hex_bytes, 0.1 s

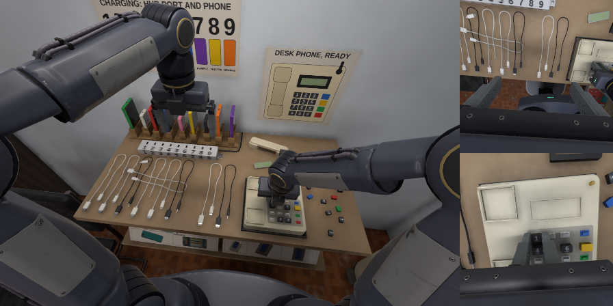R 140 599 331, 3 98 20, 99 0 -12, 17. L -103 343 382, 0 100 0, 99 0 -12, 110. Base. Camera 1511, 0 75 66, 100 0 0

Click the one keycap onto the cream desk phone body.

800800800800800800B50800800800800800800000800800800
